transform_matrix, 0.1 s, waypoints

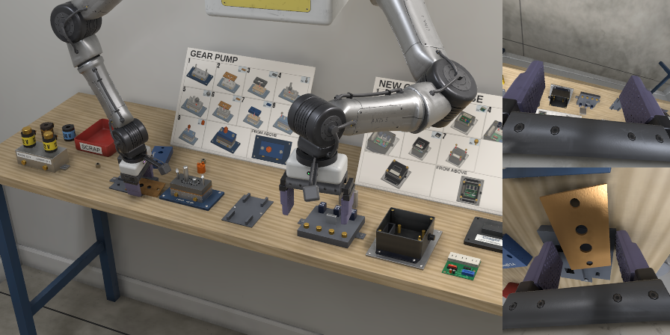R 27 -410 27, -22 -6 -97, 98 -3 -22, 68. L 585 258 414, 0 0 -100, 0 -100 0, 94. Base. Camera 1737 584 1206, -80 -31 -51, -34 94 -4
right matrix: 0.017 0.976 -0.219 0.027 0.998 -0.031 -0.058 -0.410 -0.063 -0.217 -0.974 0.027; gripper: 0.068
left matrix: 1.000 0.000 0.000 0.585 0.000 -1.000 0.000 0.258 0.000 0.000 -1.000 0.414; gripper: 0.094
base: 0.000 0.000 0.000

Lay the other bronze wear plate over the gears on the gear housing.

right matrix: 0.017 0.976 -0.219 0.026 0.998 -0.030 -0.057 -0.410 -0.062 -0.217 -0.974 0.024
